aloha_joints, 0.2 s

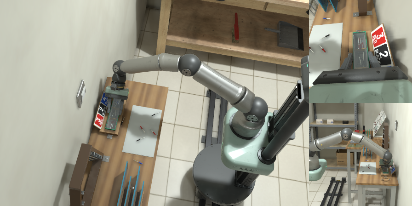R joints 11 60 5 63 42 71 -118, 702 54 43, 0 70 -72, 100 0 0, 48. Torso joints 505. Camera 445 942 1659, 4 -52 -86, -98 -17 6
[0.196, 1.041, 0.086, 1.102, 0.732, 1.242, -2.056, 0.44, 0.505]

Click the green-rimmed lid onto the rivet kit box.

[0.196, 1.054, 0.088, 1.096, 0.732, 1.237, -2.062, 0.35, 0.505]
